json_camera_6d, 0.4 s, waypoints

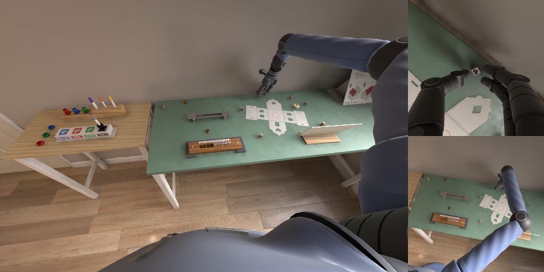R 413 -306 1067, -3 44 90, 77 -56 31, 24, tips 0 -24 177, 15 23 178, -15 22 178. Base. Camera 1480, 0 -62 -78
{"arm": {"position": [0.413, -0.306, 1.067], "rotation": [-0.639, -0.701, 0.318, 0.769, -0.562, 0.305], "gripper": 0.024, "thumb": [0.000, -0.024, 0.177], "index": [0.015, 0.023, 0.178], "middle": [-0.015, 0.022, 0.178]}, "base": [0.000, 0.000, 0.000]}

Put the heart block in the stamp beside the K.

{"arm": {"position": [0.413, -0.301, 1.073], "rotation": [-0.639, -0.701, 0.317, 0.768, -0.563, 0.304], "gripper": 0.024, "thumb": [0.000, -0.024, 0.176], "index": [0.015, 0.023, 0.179], "middle": [-0.015, 0.022, 0.178]}, "base": [0.000, 0.000, 0.000]}
